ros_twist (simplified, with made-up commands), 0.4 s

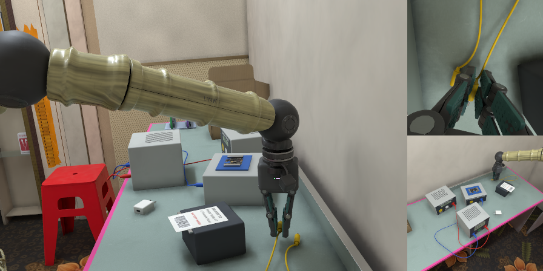R 774 -675 810, 0 0 -100, -79 61 0, 11. Base. Camera 316 -1342 1244, 39 88 -27, 90 -42 -8

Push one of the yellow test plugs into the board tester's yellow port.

twist: {linear: {x: 0.000, y: 0.055, z: 0.032}, angular: {x: -0.02, y: -0.06, z: -0.11}}
gripper: {position: 0.000}
cmd_vel: {linear: {x: 0.000, y: 0.000}, angular: {z: 0.000}}
